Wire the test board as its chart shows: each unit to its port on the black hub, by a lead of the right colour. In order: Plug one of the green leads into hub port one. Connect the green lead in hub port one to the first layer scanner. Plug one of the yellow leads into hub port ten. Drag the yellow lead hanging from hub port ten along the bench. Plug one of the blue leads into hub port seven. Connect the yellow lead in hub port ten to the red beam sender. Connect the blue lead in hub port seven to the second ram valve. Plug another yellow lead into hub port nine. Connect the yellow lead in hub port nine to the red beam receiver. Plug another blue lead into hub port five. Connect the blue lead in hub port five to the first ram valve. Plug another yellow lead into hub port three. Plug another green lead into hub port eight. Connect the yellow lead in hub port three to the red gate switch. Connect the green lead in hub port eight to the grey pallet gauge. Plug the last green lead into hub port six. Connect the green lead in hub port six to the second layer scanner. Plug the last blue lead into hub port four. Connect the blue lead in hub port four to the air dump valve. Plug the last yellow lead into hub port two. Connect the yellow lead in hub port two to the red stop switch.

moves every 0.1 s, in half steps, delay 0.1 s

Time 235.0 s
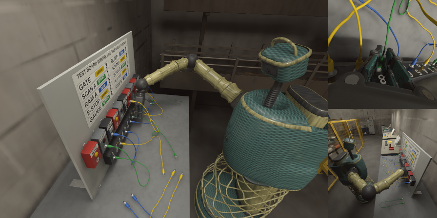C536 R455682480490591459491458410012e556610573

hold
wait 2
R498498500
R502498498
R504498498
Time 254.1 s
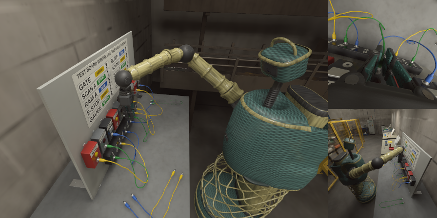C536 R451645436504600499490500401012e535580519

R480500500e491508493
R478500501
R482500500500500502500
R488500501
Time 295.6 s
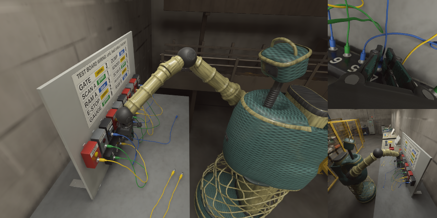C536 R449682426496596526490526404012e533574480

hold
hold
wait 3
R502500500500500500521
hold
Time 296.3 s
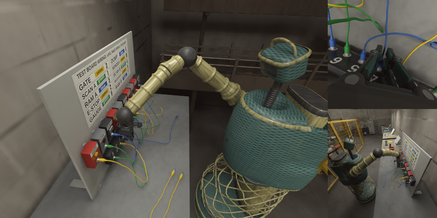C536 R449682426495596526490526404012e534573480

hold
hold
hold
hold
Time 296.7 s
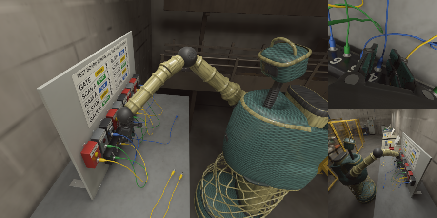C536 R450682426495596526490526404033e534573480

hold
R512488497
R528476497
R554464499
R577458505500504500500e545446525
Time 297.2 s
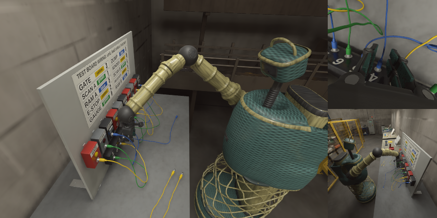C536 R454679425495596526490526404033e538567481

R594456513498514498500e552440534
R605458520496526497500e561438535
R606464526494542497500e563442537
R600470530492554497500e563448539
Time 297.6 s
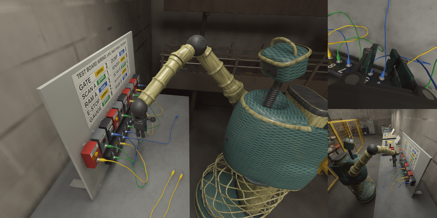C536 R475670428499597524476523406033e552553489

R595476537492558497500e564452543
R592480543492560499500e568454546
R589484550490562501500e572456550
R586488558490562501500e577458551
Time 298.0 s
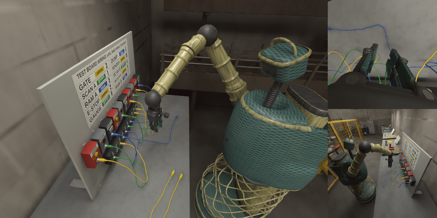C536 R496665437507599516438517424033e567542499

R579494567492562501500e579462551
R571498572492562503500e580468549
R564504577493562505500
R556510584493560505500
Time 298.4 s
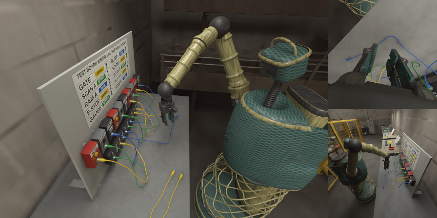C536 R513665452509600504409510460033e586535510

R547516587495560507500e572478532
R539520590497560506500e565482524
R532524595497556506500e558486515
R526528600499550508534e548490512
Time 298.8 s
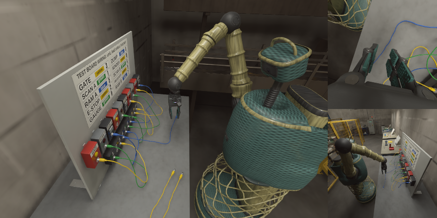C536 R523669472504600496400504504033e601531516

R523534604501538506500e532496518
R519538607502526504500e517504526
R518540597502512502500
R518542580
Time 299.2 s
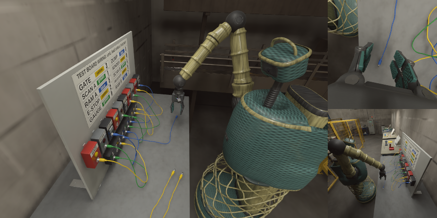C536 R527677495498600495405500530068e606532524

R514538553502500500500
R509530525
R503516510
hold
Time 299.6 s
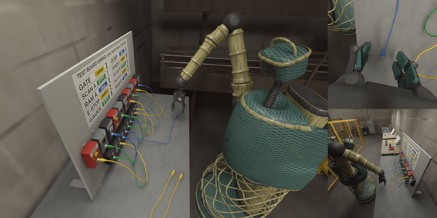C536 R530684505498600495405500531067e604533527

R500500500
hold
R500502498502500500466
R496510498e488504501
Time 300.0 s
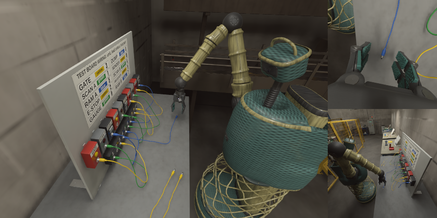C536 R530685506498600495405500531067e603533526

R492520499500500500462e476510505
R488534501500502500500e461512497
R488546499500504500500e448514488
R494552499e444516489
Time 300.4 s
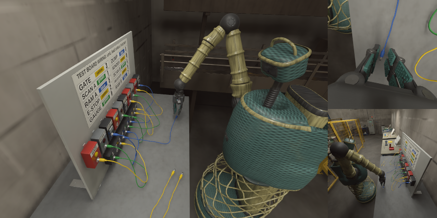C536 R528691506499600496405500532023e595536525

R498550500500502502500e446516490
R500538500e459512491
R500526498e473510493
R500520498
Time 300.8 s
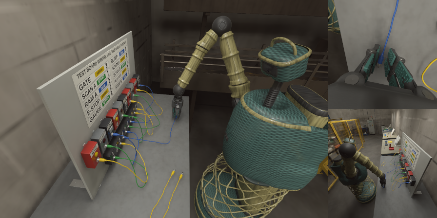C536 R527701506498600496406499533023e585539523

R500516500
R502510500
hold
hold
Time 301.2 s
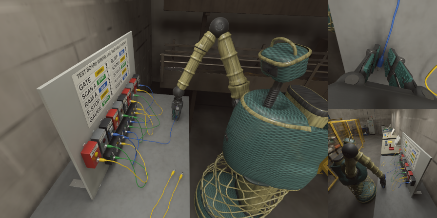C536 R527703505498600496406499533023e583540522

R500504500500500500490
R500504500500500500490
R502504500498500500490
R500504502498500500486
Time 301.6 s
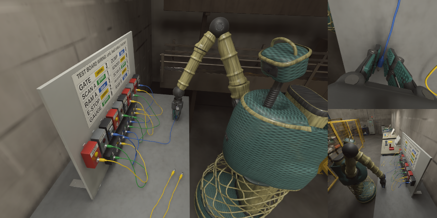C536 R527703505498600497406499533013e583540522

hold
R500504500
hold
hold
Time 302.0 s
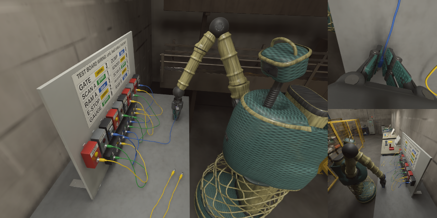C536 R527703505498600496406499533012e583540522

R498488496
R491468491500498500500
R477448473500496500500
R460434450500490500500e528486495
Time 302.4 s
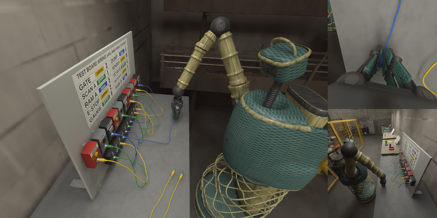C536 R526698504498600496405499532012e588537522

R452430437500470498500e519494508
R450434434500452498500e509504525
R452440437498440500500e501514538
R453444441498432500500e493522543
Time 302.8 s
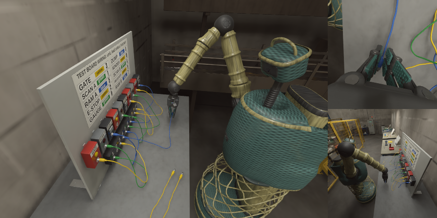C536 R516683490500600496400500506012e590538525

R453444445498430500500e483526544
R451446445498430500500e474528537
R447446446500430500500e465532530
R445448448500430498500
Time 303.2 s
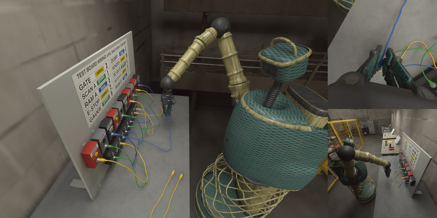C536 R505671478501600496411500454012e585543532

R442450451498432498500
R438452453498430500500e449532510
R436454455500430500500e446534504
R430456458500432500500e443536497
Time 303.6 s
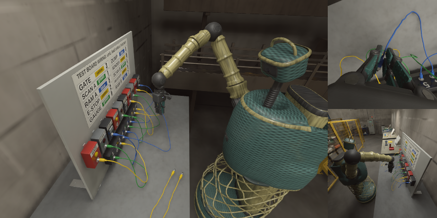C536 R492659467504600498448500415012e574550534

R419458459500440500500e438536485
R407458461498450500500e434534472
R404466469498468502500e437530461
R407476477500486502500e445526458
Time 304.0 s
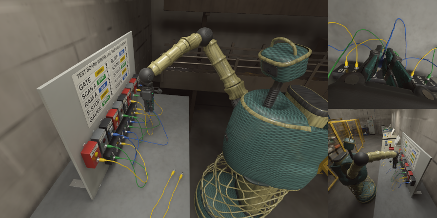C536 R474649459505600499487500401012e560558529

R428488489e455522465
R451496496e473516479
R478500499
R494500501
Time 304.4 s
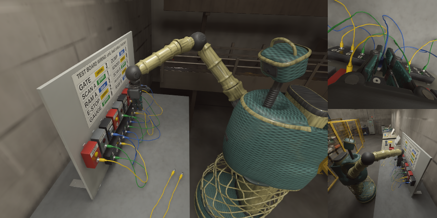C536 R460646457504600500490500400012e553562523

hold
hold
hold
hold
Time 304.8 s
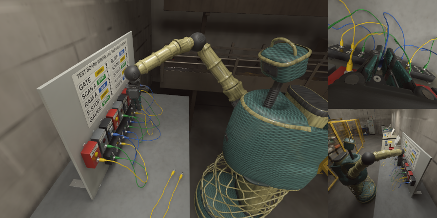C536 R459647457504600500490500400012e553562523

hold
hold
hold
R487494493
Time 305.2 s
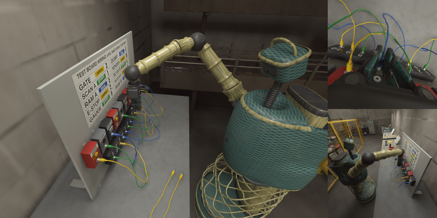C536 R459647457504600500490500400012e553562523

R475490491
R473494493
R480500498
R484502502
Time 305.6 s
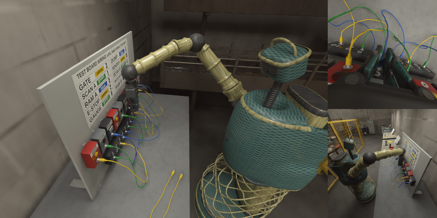C536 R455645455504600500490500400012e550563520

R482500502
R480500502
R478500503
hold
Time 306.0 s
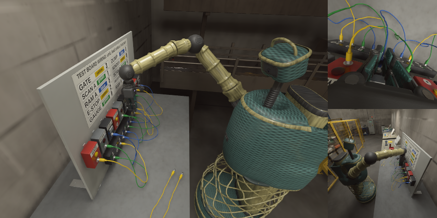C536 R452645456505600500490500400012e548565518

hold
R490500499
hold
hold
R496500500
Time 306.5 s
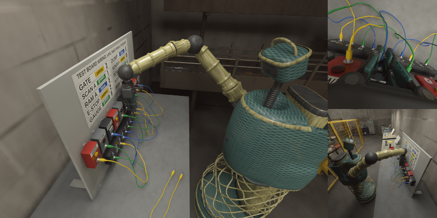C536 R451645456505600500490500401012e548565518

R502500500
hold
hold
R502498498
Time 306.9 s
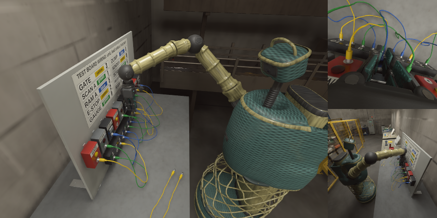C536 R451645456504600500490500401012e548564519

hold
hold
R502498500500500500521
hold
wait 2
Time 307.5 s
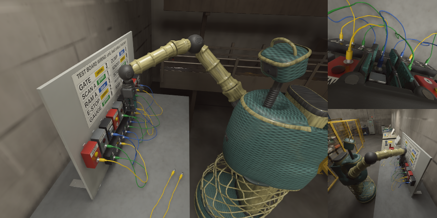C536 R452645456504600500490500401033e549564519

hold
hold
R511488495e505496507
R525474487
R547468470500496500500
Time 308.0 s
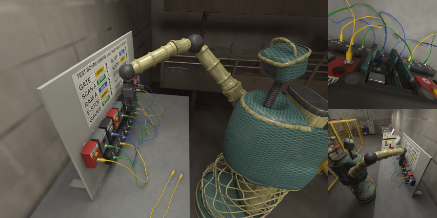C536 R454643455504600500490500401033e550562520

R569474453500488500500
R572488445500466502500e525482507
R568504443500442500500e508500515
R553514451498430500500e496510515
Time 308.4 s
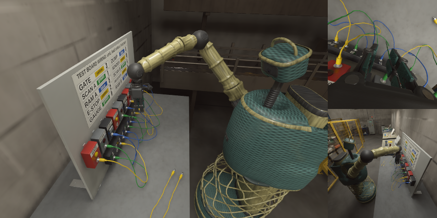C536 R469640444503600501516501401033e555558521

R541514457498426500500e488516516
R536514461498424500500e484524516
R532518464498426500500e480526517
R528520466498426500500e478528515
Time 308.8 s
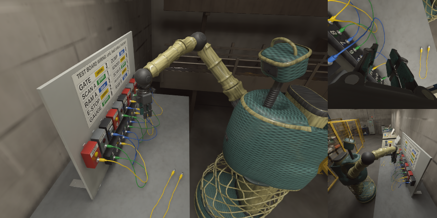C536 R477643435501600502567500426033e553562524

R528518466498424500500e477530513
R528520464498424500500e477532511
R526520467498426498500e475532507
R526522467498426498500e473534507
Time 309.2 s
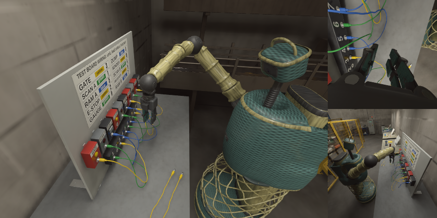C536 R484648427500600501597500475033e547569526

R524524465496426500500e472536505
R524524465496424500500e472536503
R524522467498424498500e472536499
R524524465498426498500e469538496
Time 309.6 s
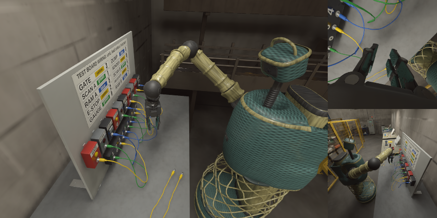C536 R489653420500600500594500533033e541577526

R524526465498426498500e469540494
R522526467498426498500e471538491
R522526467498426498500e471538489
R522526465498424498500e468540486
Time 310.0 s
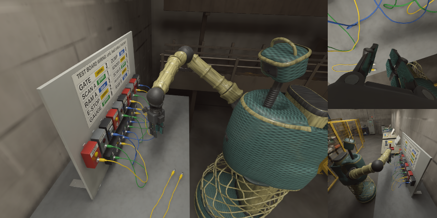C536 R494659412502600499561500579033e534585524

R522526465498424498500e470540482
R522528465500426498500e471538479
R522526465500426498500e471538477
R520526465500424498500e471538475
